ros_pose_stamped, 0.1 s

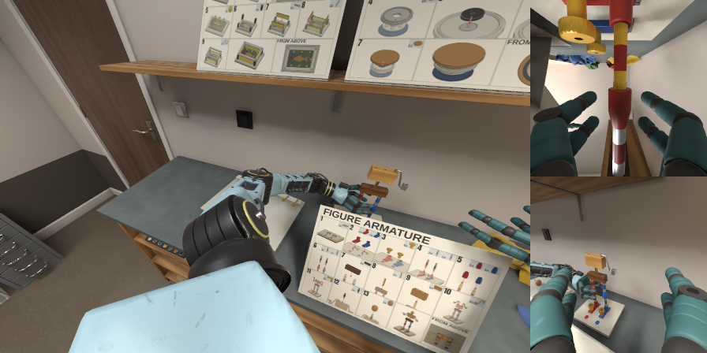R 643 164 337, 21 97 -8, 98 -21 0, 112, tips 19 -66 131, 19 66 131, -19 66 131, -19 -66 131. L 603 422 141, 77 -61 -16, 62 78 0, 54, tips 19 35 131, 19 -35 131, -19 -34 131, -19 34 131. Base. Head 72 38. Camera 81 85 652, 23 75 -62, 95 -30 0
right_pose: {position: {x: 0.6428, y: 0.1639, z: 0.3371}, orientation: {x: -0.573, y: -0.461, z: -0.526, w: 0.428}}
right_gripper: {position: 0.1117}
right_thumb: {thumb_x: 0.0186, thumb_y: -0.0660, thumb_z: 0.1311}
right_index: {index_x: 0.0186, index_y: 0.0659, index_z: 0.1311}
right_middle: {middle_x: -0.0186, middle_y: 0.0658, middle_z: 0.1312}
right_ring: {ring_x: -0.0186, ring_y: -0.0659, ring_z: 0.1311}
left_pose: {position: {x: 0.6027, y: 0.4221, z: 0.1405}, orientation: {x: 0.250, y: 0.720, z: -0.213, w: 0.611}}
left_gripper: {position: 0.0538}
left_thumb: {thumb_x: 0.0190, thumb_y: 0.0352, thumb_z: 0.1310}
left_index: {index_x: 0.0186, index_y: -0.0348, index_z: 0.1311}
left_middle: {middle_x: -0.0186, middle_y: -0.0342, middle_z: 0.1313}
left_ring: {ring_x: -0.0186, ring_y: 0.0345, ring_z: 0.1310}
base: {forward: 0.0000, left: 0.0000, turn_left: 0.000}
head: {pan: 1.264, tilt: 0.668}

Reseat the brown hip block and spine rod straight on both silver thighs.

right_pose: {position: {x: 0.6427, y: 0.1638, z: 0.3372}, orientation: {x: -0.572, y: -0.462, z: -0.526, w: 0.428}}
right_thumb: {thumb_x: 0.0186, thumb_y: -0.0658, thumb_z: 0.1312}
right_index: {index_x: 0.0186, index_y: 0.0657, index_z: 0.1312}
right_middle: {middle_x: -0.0186, middle_y: 0.0657, middle_z: 0.1312}
right_ring: {ring_x: -0.0186, ring_y: -0.0657, ring_z: 0.1312}
left_pose: {position: {x: 0.6191, y: 0.4103, z: 0.1401}, orientation: {x: 0.249, y: 0.721, z: -0.213, w: 0.611}}
left_gripper: {position: 0.0531}
left_thumb: {thumb_x: 0.0190, thumb_y: 0.0350, thumb_z: 0.1310}
left_index: {index_x: 0.0186, index_y: -0.0341, index_z: 0.1311}
left_middle: {middle_x: -0.0186, middle_y: -0.0334, middle_z: 0.1305}
left_ring: {ring_x: -0.0186, ring_y: 0.0345, ring_z: 0.1307}
base: {forward: 0.0000, left: -0.0002, turn_left: 0.001}
